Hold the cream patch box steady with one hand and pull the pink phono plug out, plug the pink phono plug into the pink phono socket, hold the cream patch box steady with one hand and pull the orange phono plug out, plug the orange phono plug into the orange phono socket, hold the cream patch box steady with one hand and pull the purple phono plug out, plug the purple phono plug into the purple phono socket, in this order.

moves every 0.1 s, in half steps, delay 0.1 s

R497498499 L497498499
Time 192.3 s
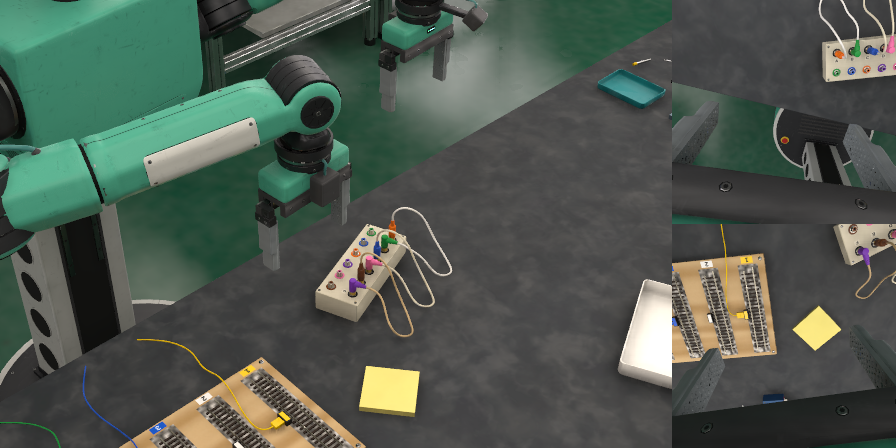C540 R493715500500600500569500573110e407673466 L531715588499600500432499427110e538674680

R497502502503500501500
R496520512512504499500e499512496
R497548528527508501500e497532488
R498574547547516502500e492552481
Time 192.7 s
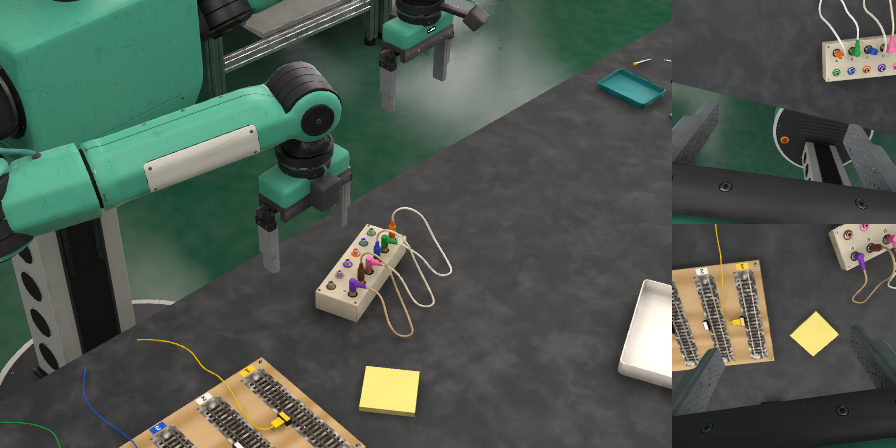C540 R493718502500600506570496571110e407673465 L531716588499600500432499427110e539674680

R497592564564526506500e486572476
R498596576575538508500e481580474
R501594581583550512500e476592475
R507586572584560518500e467600476
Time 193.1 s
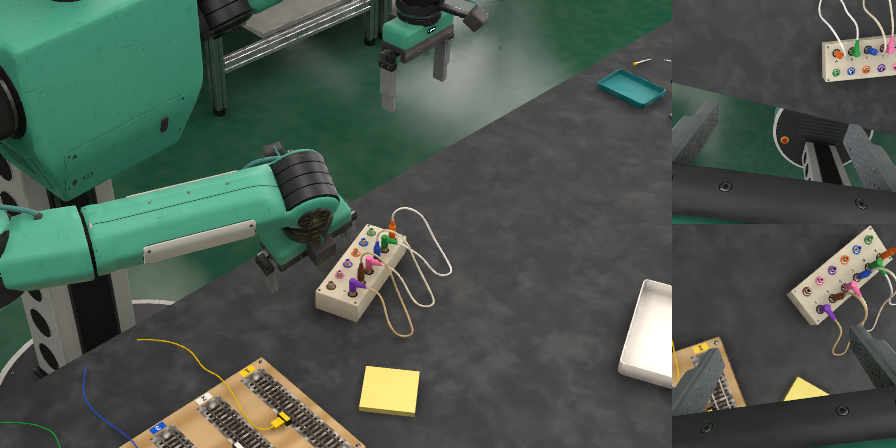C540 R493738516502587550584471546110e404686461 L531716588499600500432499427110e539674680

R513578556583568524500e462598479
R518572534576570528500e458588484
R519568511564566532500e463582491
R517560496550558529500e465570494
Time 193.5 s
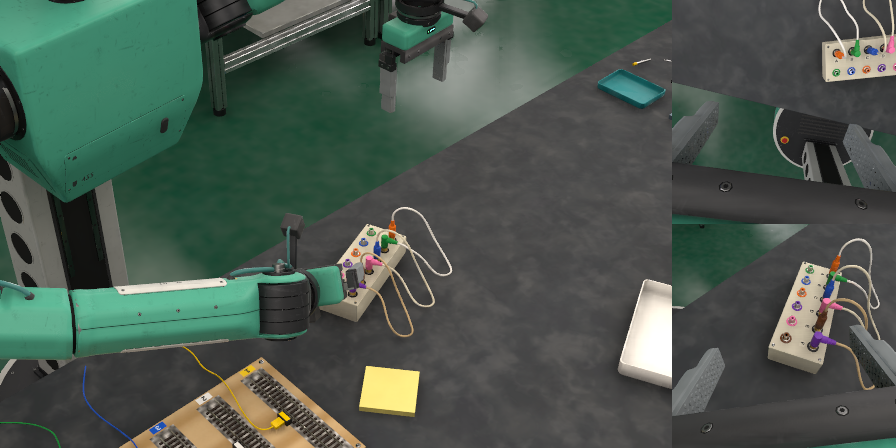C540 R496754526523549584597478486110e396705457 L531716588499600500432499427110e538674680

R511552491538548525500e472554497
R504534492523530516500e482528498
R502514496e496512501
hold
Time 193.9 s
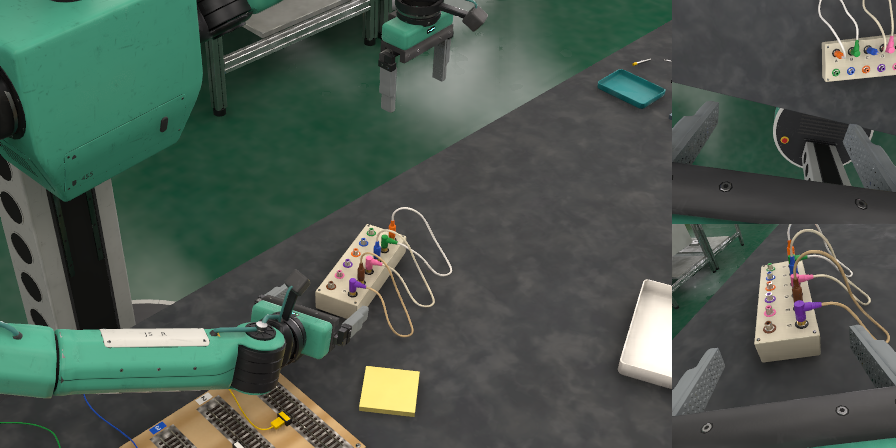C540 R499764524542534584590500456110e390716456 L531716588499600500432499427110e538674680

R498498501500500500500
hold
R497500502500500500484 L497498499500500500460
R500504507 L493504493499498498460
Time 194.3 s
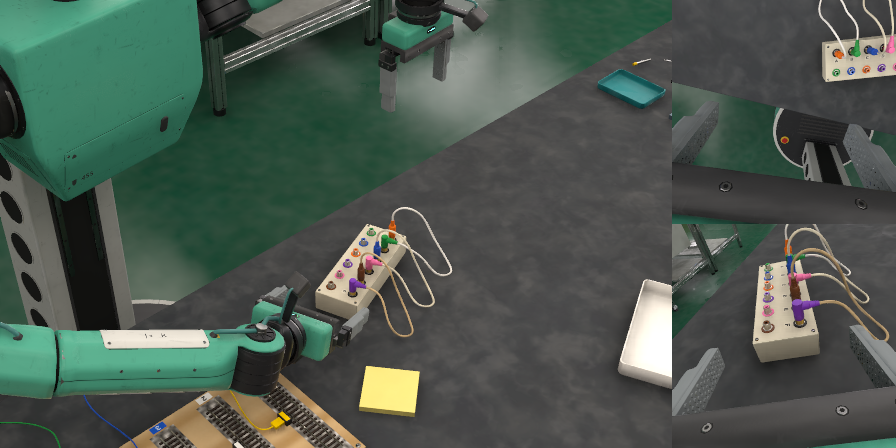C540 R499764524542534584589500455108e390716456 L531716588499600500432499427106e538674680

R504510514 L487512480498496497460
R509520525500502500500 L477526458496492493460
R514530536 L469540439493488490462
R520532544 L464548428492486488500
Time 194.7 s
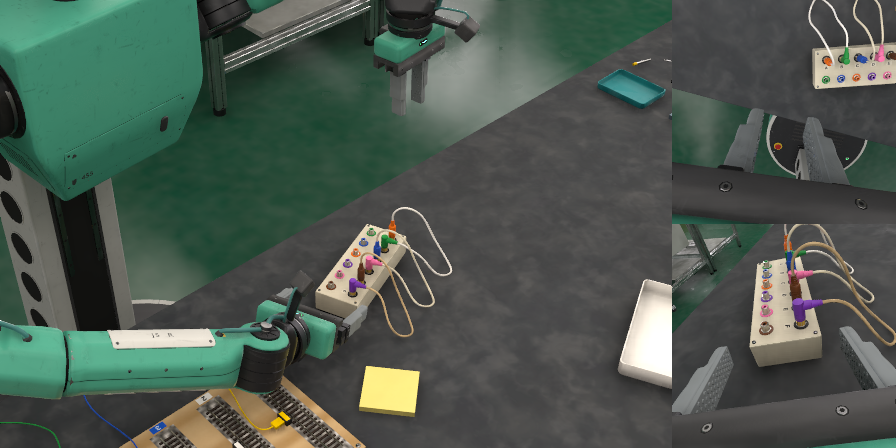C540 R500767528542534584589500455094e392718457 L528720582502600498435500424025e540673676

R522528551498502501500 L461550423491486487500e515478418
R524518554 L460550421491484487500e513478407
R525508556 L457552421491484487500e511482401
R523502549 L460552421491484487500e508488396
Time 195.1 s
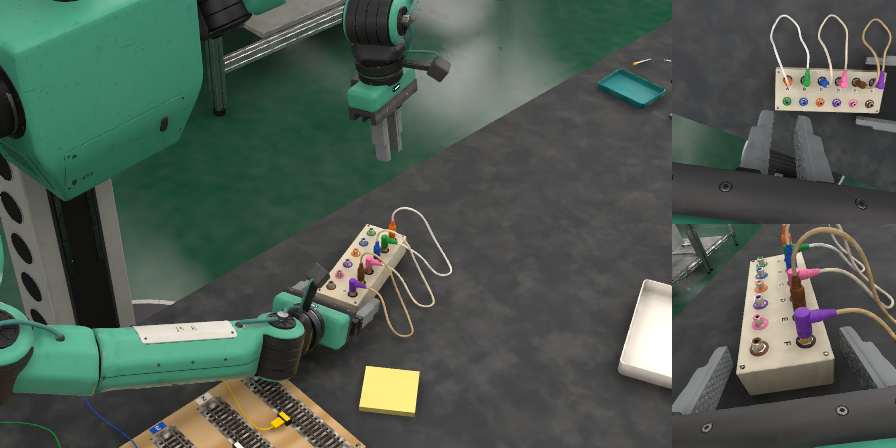C540 R506773539543535583589501454094e400722460 L520731566512599494444501417019e543669660

R519500543 L460552421491486487500e504490394
R513500530 L464554431491486489500
R507498517500500500460 L470558443492488491500
R500498507500500500460 L481550464
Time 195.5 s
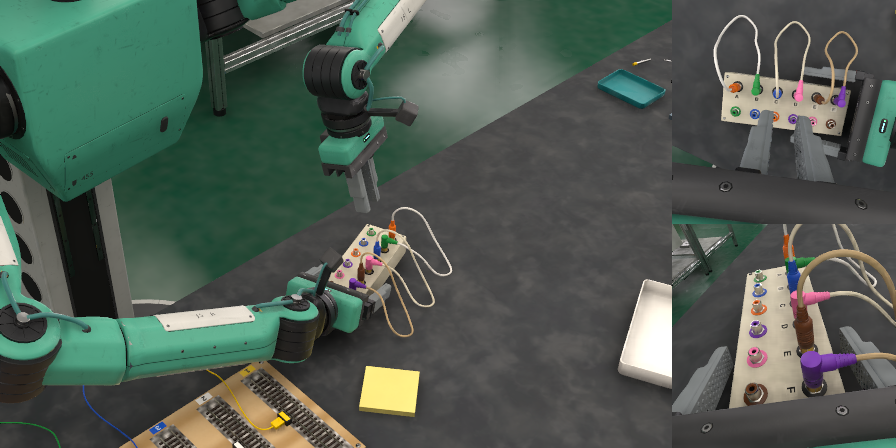C540 R510773547543535583589500454090e407723463 L512743550521597490453501412019e543667638

R498498504499500498460 L491538482498498497500
R498498504500500500490 L497520495
R498498504500500500490
R498498504500500500490 L498500501
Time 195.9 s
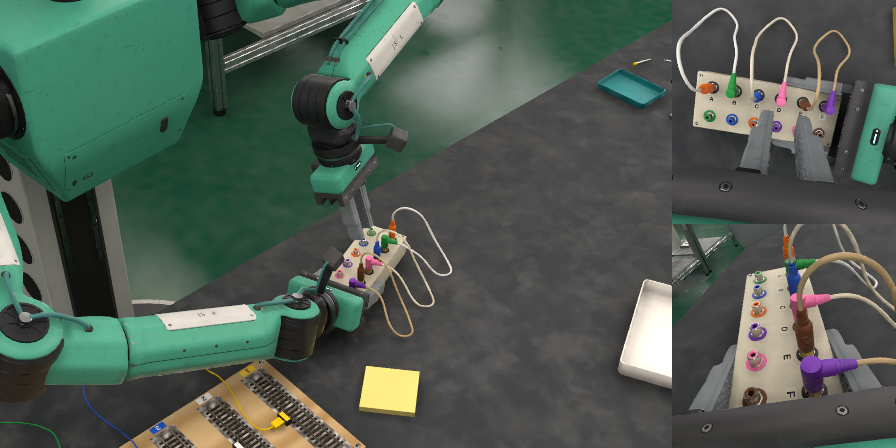C540 R510773547543535583589501454070e407723464 L510750547523597489455500411019e544670629

R498498501
R498498501
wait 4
L497496502
hold
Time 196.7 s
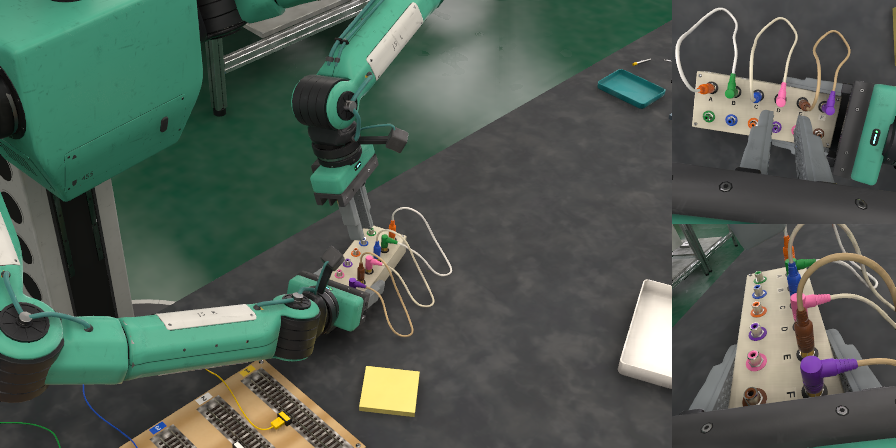C540 R510773547543535583589500454070e407723464 L510750547523597489455500411019e544670630

hold
L497498502
hold
hold
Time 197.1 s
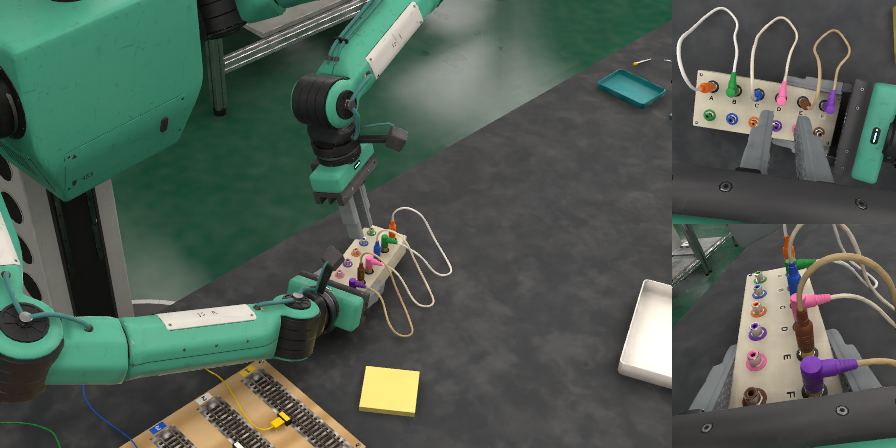C540 R510773547543535583589500454070e407723464 L510750547523597489455500411019e544670630

L499504503
L502510503498500501500
L504522502
L506530501
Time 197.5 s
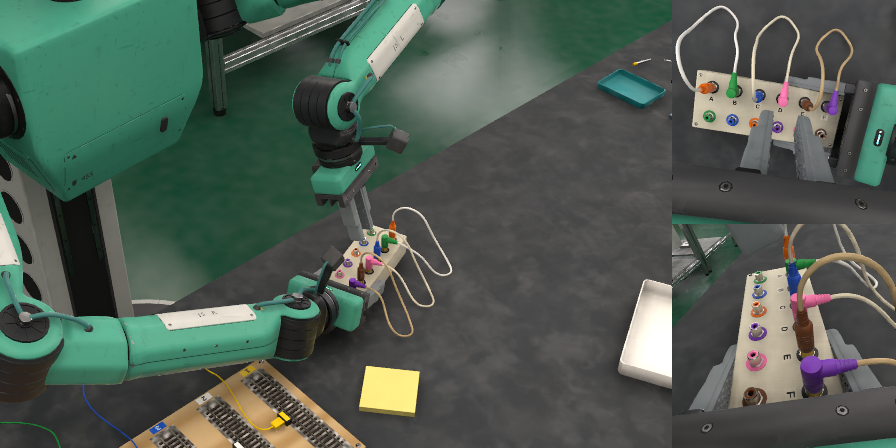C540 R510773547543535583589500454070e407723464 L511751547522597488455500411019e544671630

L506538498e506516494
L507540496
L507540496
L508536494
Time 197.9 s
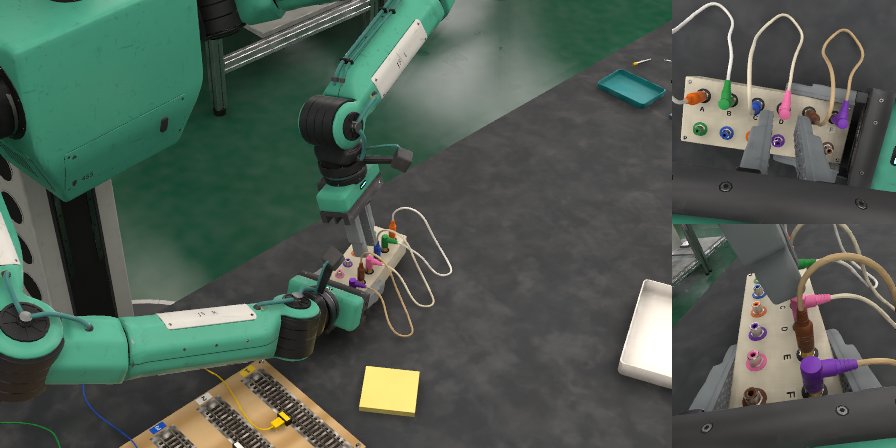C540 R510773547543535583589500454070e407723464 L512760547522597488455499411019e545674629

L506530498
L503520498497500499481
hold
L500500500500500500500
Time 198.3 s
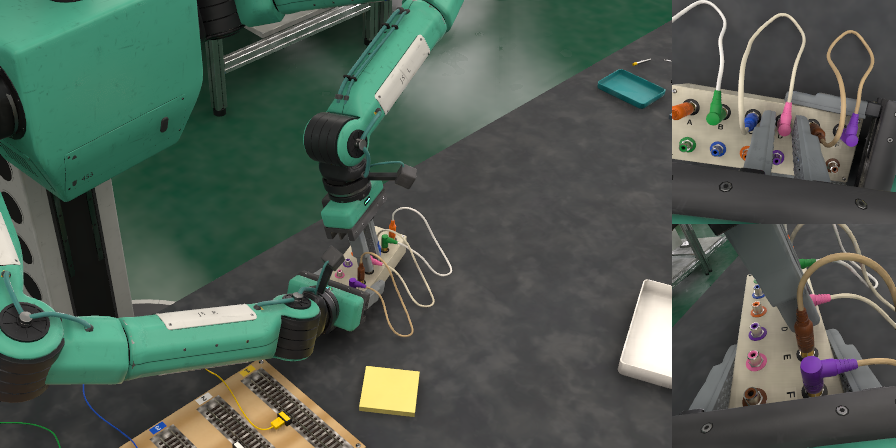C540 R510773547543535583589500454070e407723464 L514765546522597487455499411010e546678628

hold
hold
hold
hold
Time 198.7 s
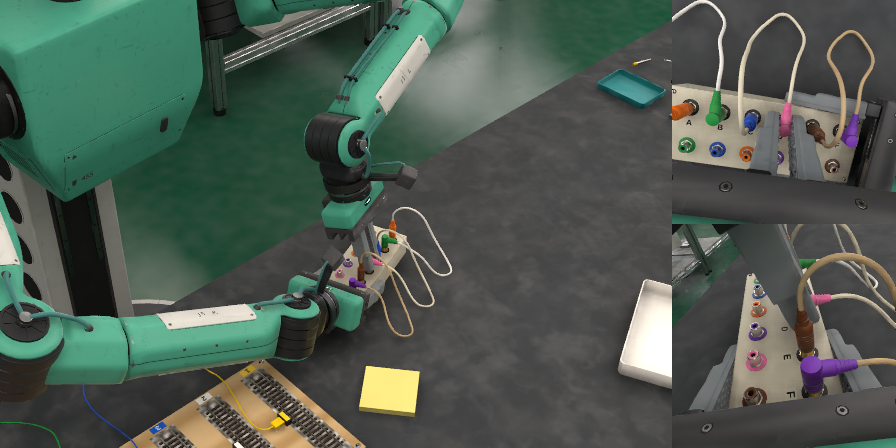C540 R510773547543535583589500454070e407723464 L514765546522597488455499411009e546679628

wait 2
R498508501 L498492501
R497520499 L498482501499502498500
R497524499 L497480499499536498500e501490519
L497482499500574500500e503496537
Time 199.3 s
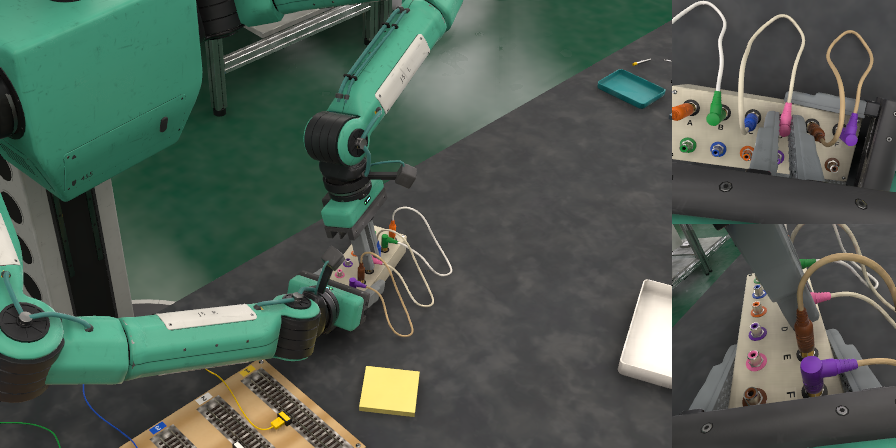C540 R510773547543535583589500454070e408723464 L514764546522597487452499412009e546679628

L498494501500532500500e501500516
L498500501500450500500
L500500500503402501500e491496443
L500500500501394502500
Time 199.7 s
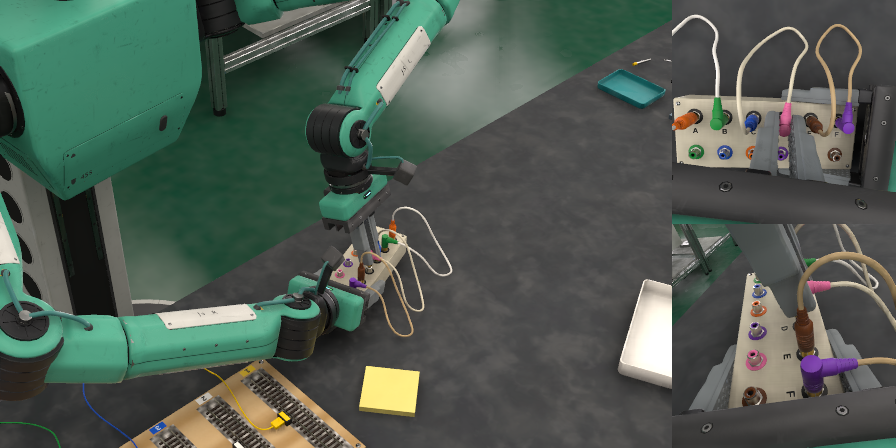C540 R510774547543535583589500454070e408724464 L514763546522597487452499412009e546677630

L498500501498424501500
L498500501498468501500
R498522501500500500500
hold
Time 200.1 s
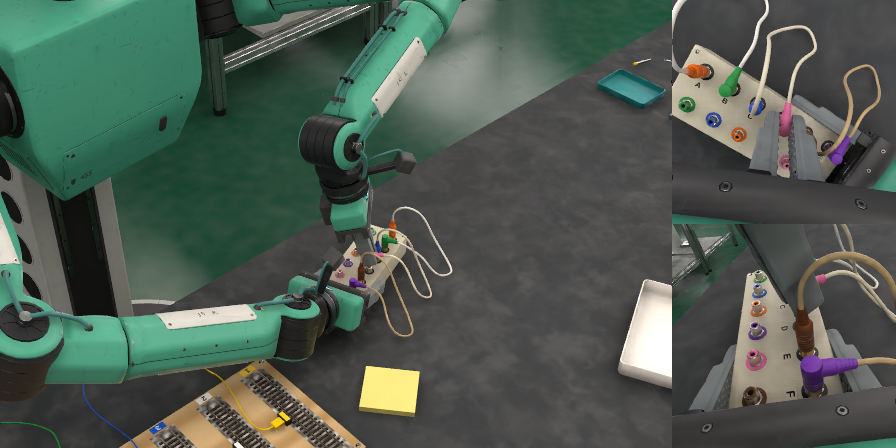C540 R510774547543535583589500454070e408723464 L514763546525597498493499400009e545677623

L500498500500500500500
R497516499 L500492500e497492499
R497510499 L499486498501500502500e498490501
R497506499 L494484502e498490501
L488486503
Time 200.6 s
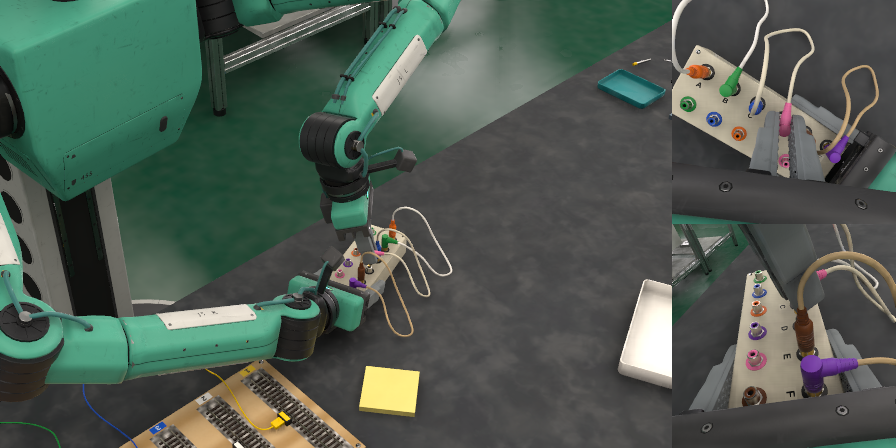C540 R510774547543535583589500454070e408723464 L514762546525597498493499400009e545676623

L472486502500502500500
L456488498500504500500
L450496493500506500500
L457504485500506500500
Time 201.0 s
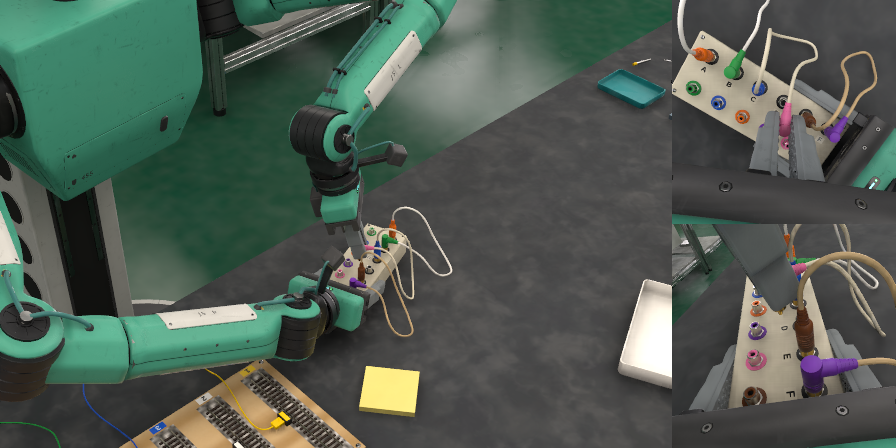C540 R510774547543535583589500454070e408723464 L509759546524597498492500400009e544674621

L474508486500506500500
L487508492
hold
L498502501
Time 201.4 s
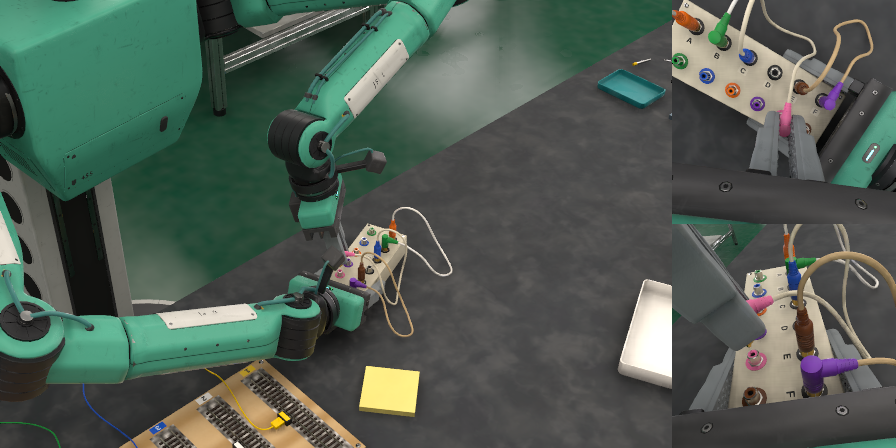C540 R510774547543535583589500454070e408723464 L502760544524597497488500401009e542675615

hold
hold
hold
hold
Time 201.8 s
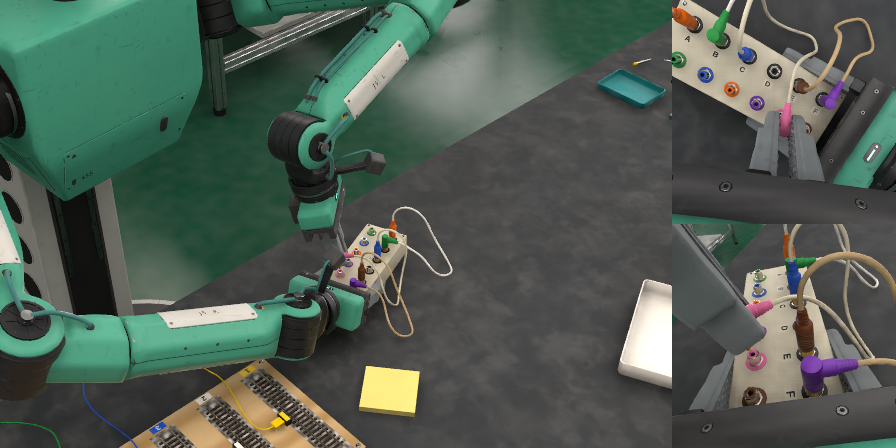C540 R510774547543535583589500454070e408723464 L502761544524597497488500401009e542675615

hold
hold
hold
hold
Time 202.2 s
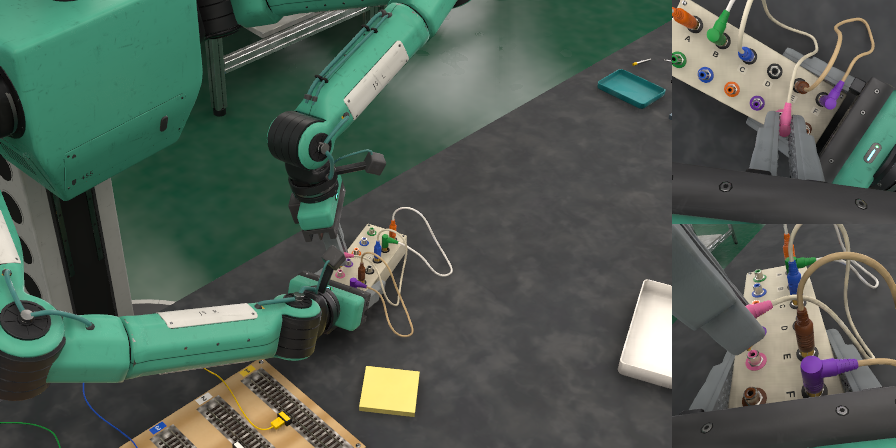C540 R510774547543536583589500454070e408723464 L502761544524597497488500401009e542675615

hold
hold
hold
hold
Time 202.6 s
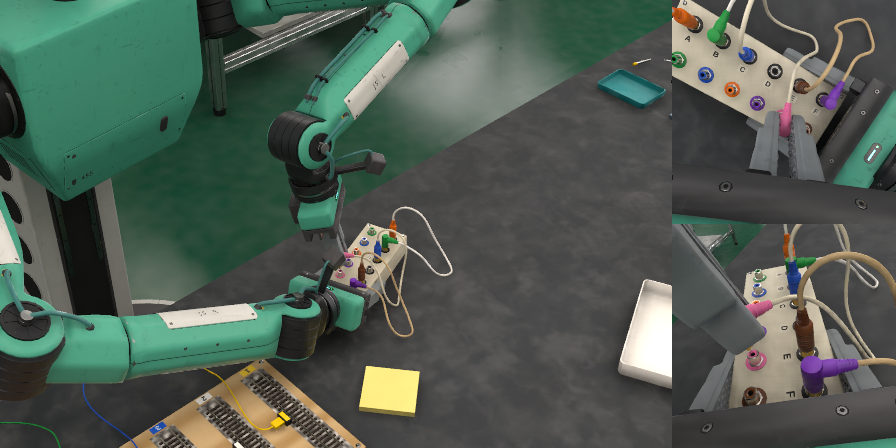C540 R510774547543536583589500454070e408722464 L502761544524597497488500401009e542675615

L498502501
L498506501
L500510500
L500516500e498504494
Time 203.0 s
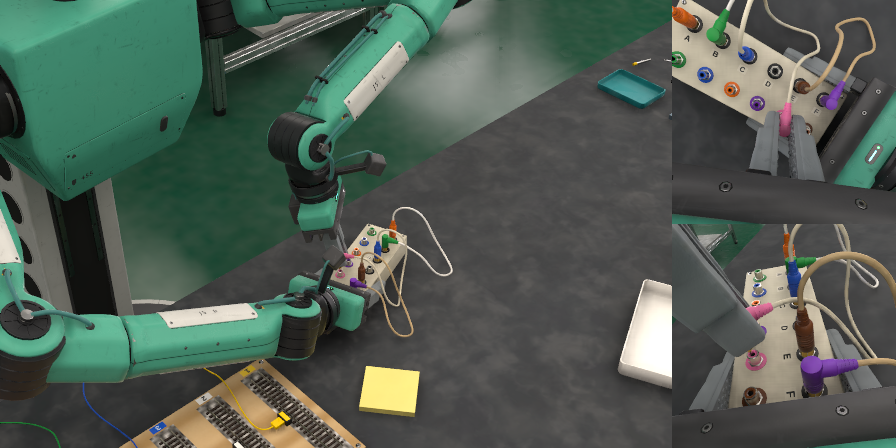C540 R510774547543536583589500454070e408722464 L502762544524597497488500401009e542676615

L498522501
L497526499
L497524499
L497528499
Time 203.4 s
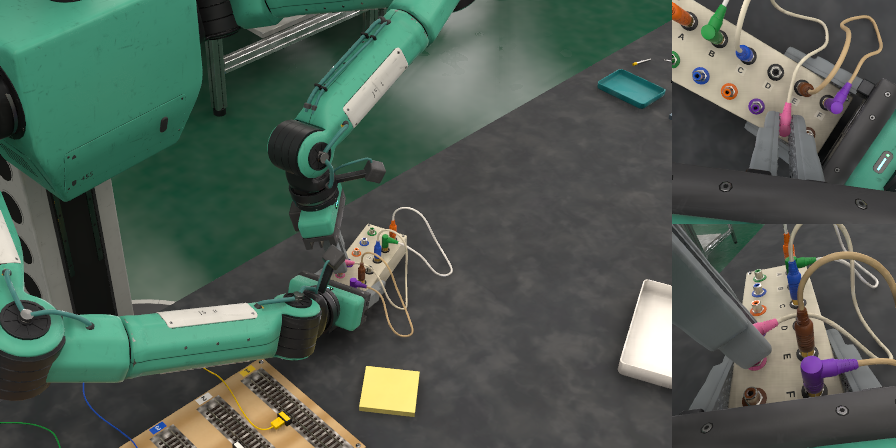C540 R510774547543536583589500454070e408723464 L503765544525597497489500401009e542677614

hold
hold
R497506502 L497514499
L497506499
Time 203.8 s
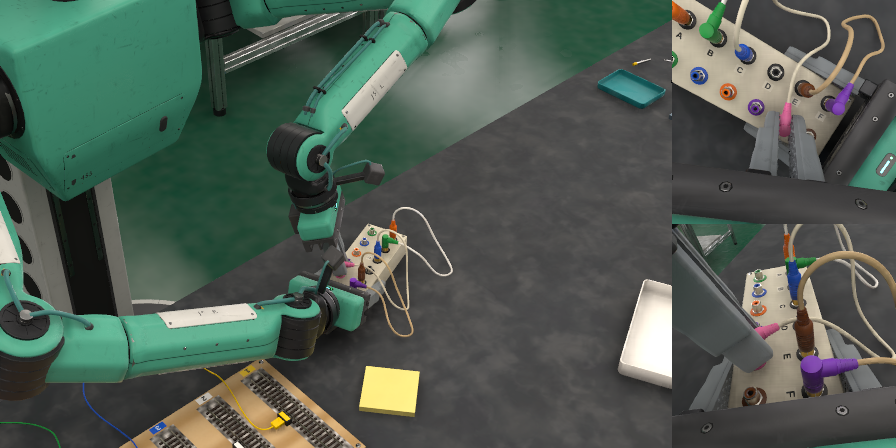C540 R510774547543536583589500454070e408723464 L503766544525597497489500401009e542677614

L497500499
L497494499
hold
hold
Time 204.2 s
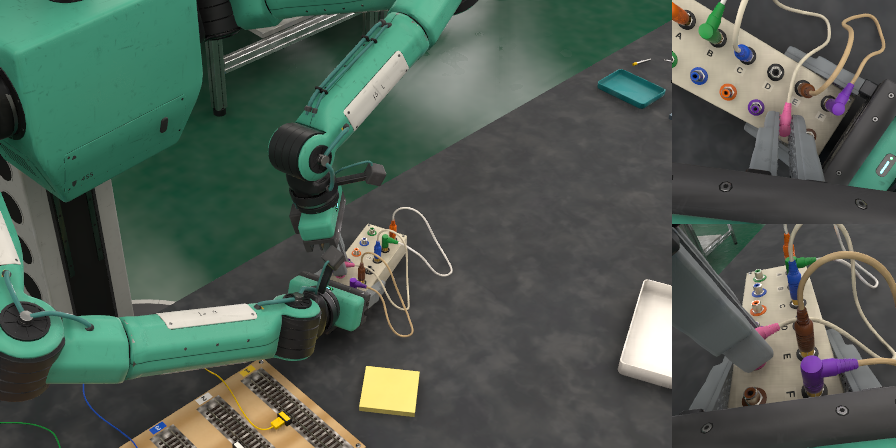C540 R510774547543536583589500454070e408723464 L503766544524597497488500401009e542678614

L497494499500500500510
L497494499500500500506
hold
hold
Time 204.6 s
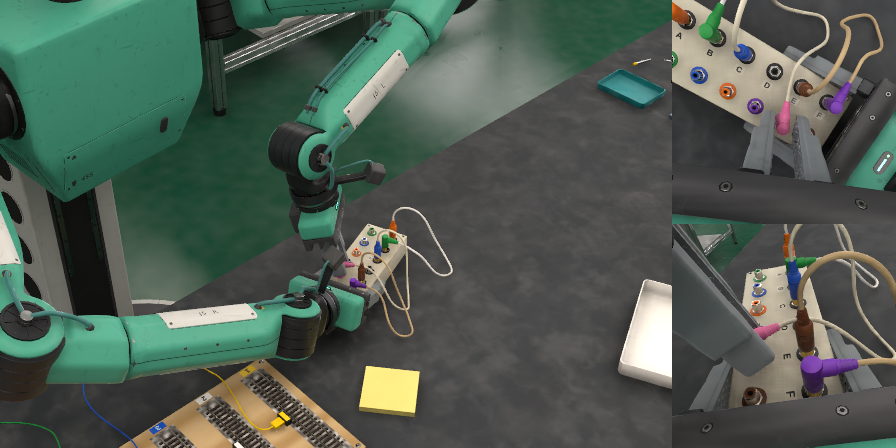C540 R510774547543536583589500454070e408723464 L502765544524597497488500401015e542677614

L498498501
L498490501
L498476501
L501454502
L504438507500502500504e497466524
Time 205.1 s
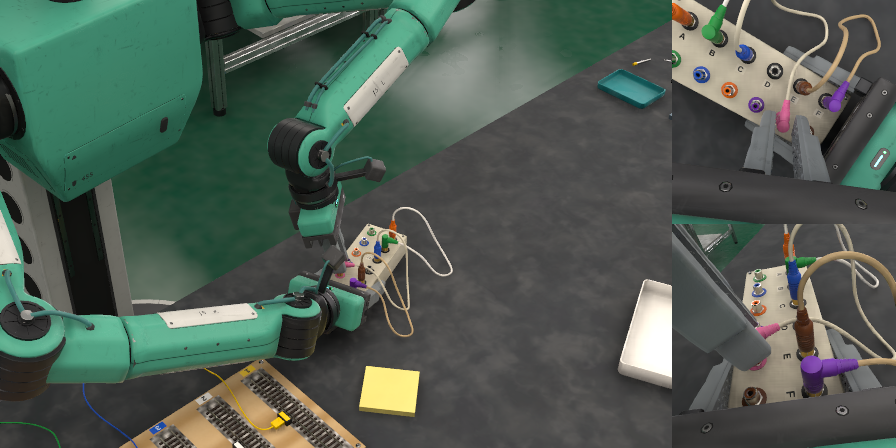C540 R510774547542536583589500455070e408723464 L502763544524597497488500401015e542676615

L513438523500508500500
L524448539500516500500
L540468560500524500500
L550486572500530500500
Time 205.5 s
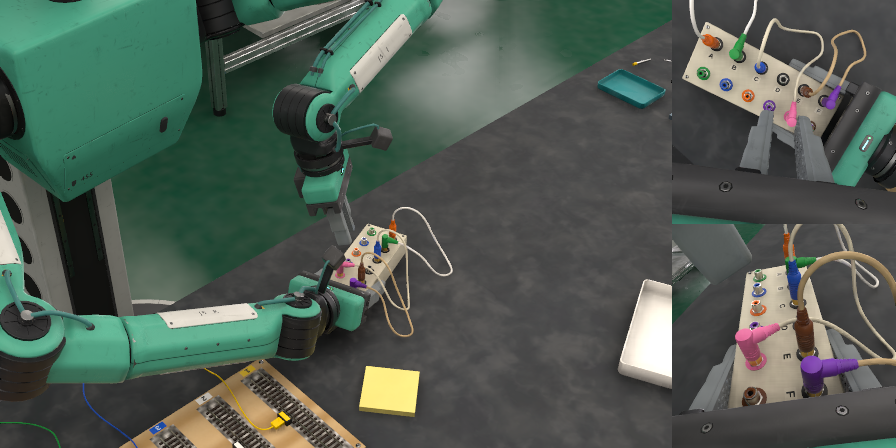C540 R510774547542536583589500455070e408722464 L505751548524597495482500402019e543670624

L554500574500532500500e511516618
L550508568502530499500e507522608
L539520548502522499500e504528574
L528534527502514499500
